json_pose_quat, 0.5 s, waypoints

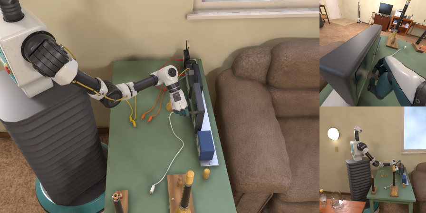R 504 -414 808, 32 -32 -89, -62 -78 6, 6, tips 17 33 107, 18 63 109, 7 44 63, -10 43 56, -21 42 51. Base. Camera -209 -996 1922, 43 48 -76, 76 -65 1
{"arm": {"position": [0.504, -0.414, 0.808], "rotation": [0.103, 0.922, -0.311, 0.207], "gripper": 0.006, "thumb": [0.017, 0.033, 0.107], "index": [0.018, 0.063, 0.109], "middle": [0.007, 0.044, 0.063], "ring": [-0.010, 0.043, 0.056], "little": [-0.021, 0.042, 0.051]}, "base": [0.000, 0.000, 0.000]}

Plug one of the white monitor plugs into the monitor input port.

{"arm": {"position": [0.504, -0.412, 0.809], "rotation": [0.103, 0.922, -0.310, 0.209], "gripper": 0.000, "thumb": [0.022, 0.061, 0.086], "index": [0.025, 0.031, 0.085], "middle": [0.007, 0.045, 0.063], "little": [-0.021, 0.041, 0.051]}}
